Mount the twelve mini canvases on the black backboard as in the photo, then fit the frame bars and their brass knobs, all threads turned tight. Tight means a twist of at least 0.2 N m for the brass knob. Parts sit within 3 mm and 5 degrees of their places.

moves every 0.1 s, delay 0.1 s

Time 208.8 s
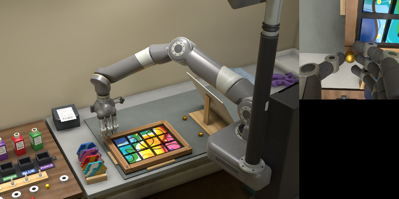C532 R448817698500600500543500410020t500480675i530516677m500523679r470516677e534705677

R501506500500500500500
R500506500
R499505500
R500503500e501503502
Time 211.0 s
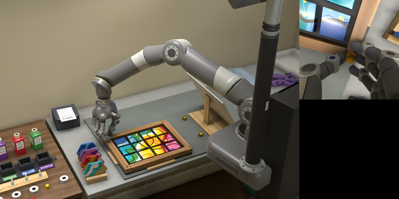C532 R448822699500600500417500444019t500481675i530511675m500523678r470512676e528702668

R500501499500551501500r500501500
R499501499500552501500t500509497r500501500
R499501499500553500500t500508497i500501500m500487496r500502500
R499501499500553500500i500501500
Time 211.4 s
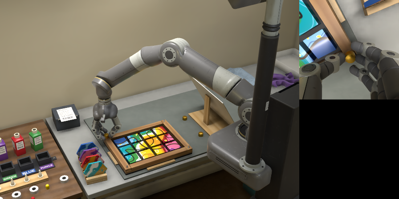C532 R448822698500600500402500520019t500480676i530512676m500523678r470513676e525700664

R499501499500554500500
R499501499500554500500t500509497
R499501499500554500500
R499501500500554500500t500510497i500499500m500485496r500498500
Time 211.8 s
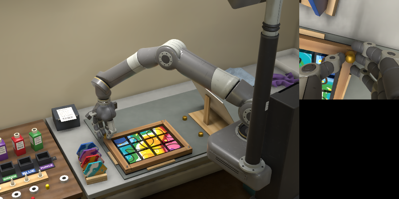C532 R448822698500600500448500586019t500480676i530513676m500523678r470514676e521699658

R499501500500554500500
R499501500500554500500
R500501500500554500500t500509497m500486496
R500501500500553500500t500507497i500501500m500488496r500501500
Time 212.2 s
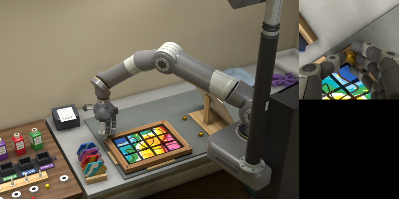C532 R447822698500600500529500596019t500481676i530512676m500523679r470512676e518700652

R500501501500554500500t500506498r500502500
R500501501500556500500t500505498i500502500
R500501500501556500500t500506498m500487496
R500501500501556500500t500507497
